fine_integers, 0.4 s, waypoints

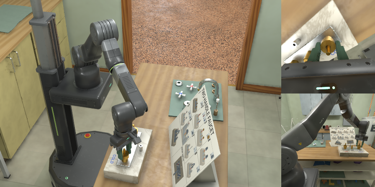R 420 -535 96, 0 0 -100, -53 -85 0, 37. Base. Camera 710 -1483 1171, -18 77 -61, 98 22 0
41960,-53525,9647,30168,-8711,14,3667,0,0,0

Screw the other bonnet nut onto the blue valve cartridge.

41976,-53574,9636,30175,-8713,-4,5167,3,2,-2
